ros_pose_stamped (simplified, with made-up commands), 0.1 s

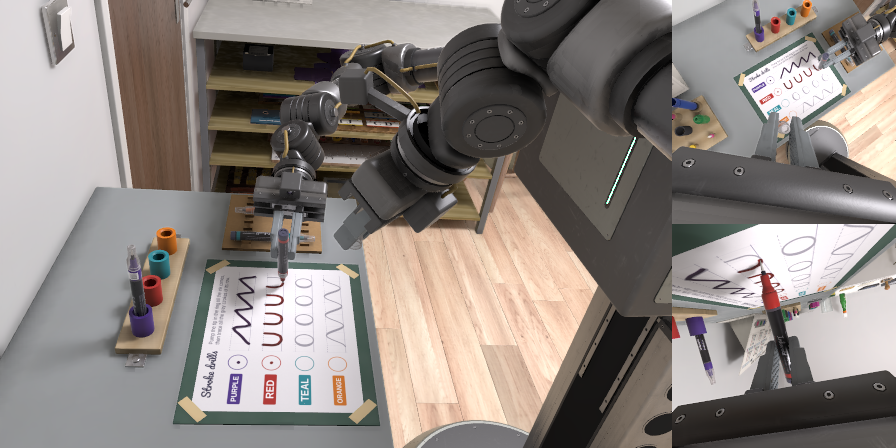R 524 -42 969, 15 94 -31, -99 15 -1, 14. L 469 168 1153, 33 -37 -87, -75 -66 0, 14. Base. Camera 573 623 1481, -15 -81 -57, -99 12 9
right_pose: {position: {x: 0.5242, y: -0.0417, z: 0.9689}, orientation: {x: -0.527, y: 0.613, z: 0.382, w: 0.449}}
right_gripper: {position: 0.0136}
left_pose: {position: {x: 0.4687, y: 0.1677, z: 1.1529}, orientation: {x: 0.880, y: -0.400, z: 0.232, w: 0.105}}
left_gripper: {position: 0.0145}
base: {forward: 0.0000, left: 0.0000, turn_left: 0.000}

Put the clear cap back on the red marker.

right_pose: {position: {x: 0.5277, y: -0.0513, z: 0.9677}, orientation: {x: -0.527, y: 0.614, z: 0.382, w: 0.447}}
right_gripper: {position: 0.0000}
left_pose: {position: {x: 0.4687, y: 0.1678, z: 1.1531}, orientation: {x: 0.880, y: -0.400, z: 0.232, w: 0.105}}
left_gripper: {position: 0.0004}
base: {forward: 0.0001, left: 0.0000, turn_left: 0.000}
